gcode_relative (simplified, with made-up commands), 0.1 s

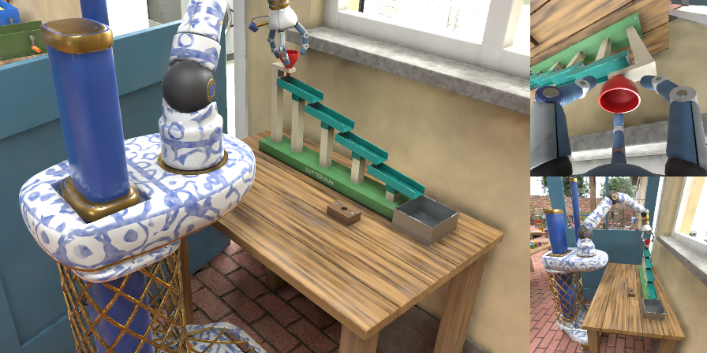R 575 247 345, 22 -8 -97, 78 61 12, 73, tips 0 -44 146, 38 22 147, -39 23 146. Base. Camera -510 -922 800, 57 67 -48, 77 -64 1

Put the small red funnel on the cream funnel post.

G91 G1 X-0.3 Y-0.3 Z4.8 A0.0 B0.0 C0.0 S72.9
